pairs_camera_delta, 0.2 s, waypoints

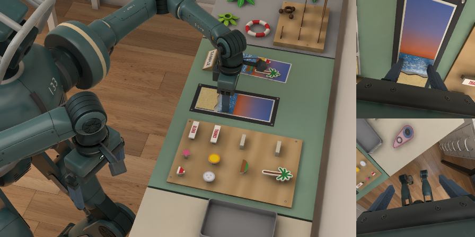R -159 130 1200, 2 67 74, -60 60 -53, 110. L 142 -55 1696, 1 67 74, -26 72 -64, 58. Base. Camera 1234, -2 -67 -74

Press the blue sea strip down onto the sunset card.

R: position x=+1 y=+0 z=+0 rotation rx=+0.0 ry=-0.1 rz=+0.1 | L: position x=+0 y=+1 z=+1 rotation rx=+0.0 ry=-0.2 rz=+0.2 | base forward=+0 left=+0 turn_left=+0.0
